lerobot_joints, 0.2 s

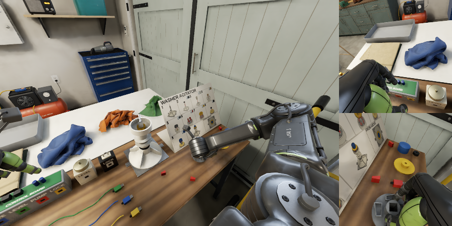R joints 87 80 -123 128 -145 91 -16, 340 -446 838, 30 -4 -95, -12 -99 0, 14, tips 15 24 124, 15 63 125, 6 44 67, -10 40 59, -21 40 54. L joints 103 44 -91 120 60 -89 117, 501 137 1063, 20 -28 -94, -82 -57 -1, 27, tips 15 -18 124, 15 -76 126, 7 -44 74, -9 -40 66, -22 -39 59. Torso joints 416. Base. Head -37 35. Camera 92 -55 1401, 65 -49 -58, -60 -80 0
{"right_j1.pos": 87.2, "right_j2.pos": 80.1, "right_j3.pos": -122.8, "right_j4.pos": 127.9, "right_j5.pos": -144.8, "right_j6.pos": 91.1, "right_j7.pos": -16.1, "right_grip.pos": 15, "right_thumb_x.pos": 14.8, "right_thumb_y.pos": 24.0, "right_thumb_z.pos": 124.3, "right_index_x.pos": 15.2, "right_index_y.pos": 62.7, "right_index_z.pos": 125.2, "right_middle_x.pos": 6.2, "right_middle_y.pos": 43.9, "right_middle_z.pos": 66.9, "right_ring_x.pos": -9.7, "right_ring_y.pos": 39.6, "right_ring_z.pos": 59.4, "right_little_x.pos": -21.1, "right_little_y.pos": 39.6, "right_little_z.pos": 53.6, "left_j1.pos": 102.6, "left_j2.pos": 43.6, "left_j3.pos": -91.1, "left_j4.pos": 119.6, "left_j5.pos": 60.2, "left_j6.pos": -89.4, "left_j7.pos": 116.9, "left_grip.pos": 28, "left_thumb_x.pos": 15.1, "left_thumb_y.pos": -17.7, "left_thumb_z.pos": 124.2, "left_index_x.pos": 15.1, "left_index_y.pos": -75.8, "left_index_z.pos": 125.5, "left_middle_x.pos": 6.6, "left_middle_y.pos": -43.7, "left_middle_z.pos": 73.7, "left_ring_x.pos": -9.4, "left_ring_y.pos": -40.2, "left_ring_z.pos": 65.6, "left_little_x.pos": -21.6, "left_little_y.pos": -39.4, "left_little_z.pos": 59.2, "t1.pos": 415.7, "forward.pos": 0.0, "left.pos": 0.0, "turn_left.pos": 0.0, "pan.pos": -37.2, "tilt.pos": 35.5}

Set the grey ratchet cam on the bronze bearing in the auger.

{"right_j1.pos": 91.1, "right_j2.pos": 85.2, "right_j3.pos": -119.7, "right_j4.pos": 132.2, "right_j5.pos": -143.7, "right_j6.pos": 93.0, "right_j7.pos": -24.5, "right_grip.pos": 0, "right_thumb_x.pos": 17.2, "right_thumb_y.pos": 46.6, "right_thumb_z.pos": 118.4, "right_index_x.pos": 19.6, "right_index_y.pos": 40.8, "right_index_z.pos": 117.3, "right_middle_x.pos": 6.1, "right_middle_y.pos": 43.9, "right_middle_z.pos": 64.6, "right_ring_x.pos": -9.7, "right_ring_y.pos": 40.7, "right_ring_z.pos": 57.1, "right_little_x.pos": -21.1, "right_little_y.pos": 40.4, "right_little_z.pos": 52.2, "left_j1.pos": 102.7, "left_j2.pos": 43.6, "left_j3.pos": -91.1, "left_j4.pos": 119.7, "left_j5.pos": 60.2, "left_j6.pos": -89.4, "left_j7.pos": 117.0, "left_grip.pos": 28, "left_thumb_x.pos": 15.0, "left_thumb_y.pos": -17.8, "left_thumb_z.pos": 124.2, "left_index_x.pos": 15.1, "left_index_y.pos": -75.3, "left_index_z.pos": 125.5, "left_middle_x.pos": 6.6, "left_middle_y.pos": -43.7, "left_middle_z.pos": 73.8, "left_ring_x.pos": -9.4, "left_ring_y.pos": -40.3, "left_ring_z.pos": 65.7, "left_little_x.pos": -21.4, "left_little_y.pos": -39.4, "left_little_z.pos": 59.3, "t1.pos": 415.7, "forward.pos": 0.0, "left.pos": 0.1, "turn_left.pos": 0.0, "pan.pos": -37.2, "tilt.pos": 35.4}
